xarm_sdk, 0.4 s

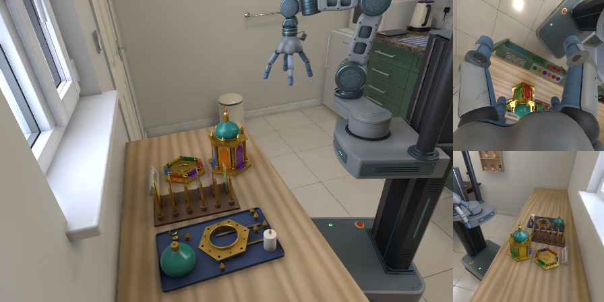R 334 -245 317, 0 0 -100, 0 100 0, 160, tips 0 -93 158, 93 0 158, 0 93 158, -93 0 158. Base. Camera 496 999 730, 9 -84 -54, -100 -6 -7
arm.set_servo_cartesian([333.8, -245.5, 317.4, 179.9, 0.0, -180.0])
arm.set_gripper_position(850)
arm.move_thumb(0.0, -93.3, 157.6)
arm.move_index(93.1, 0.0, 157.6)
arm.move_middle(0.0, 93.1, 157.6)
arm.move_ring(-93.1, 0.0, 157.6)
base.move(0.0, 0.0, 0.0)

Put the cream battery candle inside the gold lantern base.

arm.set_servo_cartesian([333.3, -245.1, 317.7, 180.0, 0.0, -180.0])
base.move(86.7, 9.0, 12.3)
